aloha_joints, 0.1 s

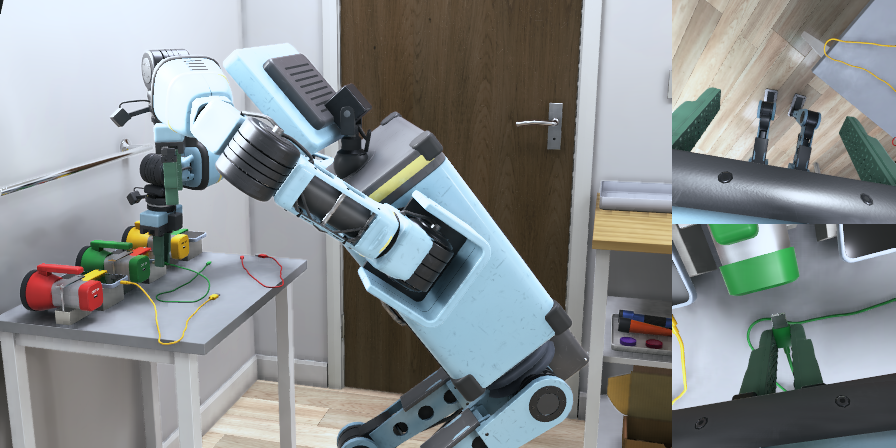R joints 143 52 -101 99 -84 89 -108, 559 -301 80, 5 -3 -100, -43 -90 1, 14. L joints 163 23 -88 82 -58 109 -114, 492 106 322, 0 0 -100, 0 -100 0, 110. Torso joints 241. Base. Camera 381 1585 621, -11 -96 -24, -99 12 -1
[2.840, 0.402, -1.531, 1.437, -1.016, 1.907, -1.998, 1.00, 2.491, 0.908, -1.767, 1.730, -1.461, 1.553, -1.893, 0.13, 0.241, 0.000, 0.000, 0.000]

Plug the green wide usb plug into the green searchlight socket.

[2.839, 0.403, -1.531, 1.438, -1.016, 1.906, -1.997, 1.00, 2.460, 0.890, -1.765, 1.702, -1.491, 1.517, -2.005, 0.00, 0.241, 0.000, 0.000, 0.000]
